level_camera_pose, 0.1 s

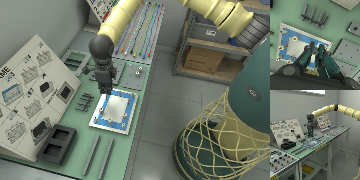R -91 615 499, 1 100 1, 13 -1 99, 14. Base. Camera 1568, 5 77 63, 100 -6 0
R477654375501600501513499599014 B500500500

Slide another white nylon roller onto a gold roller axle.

R477656374500600500513500599009
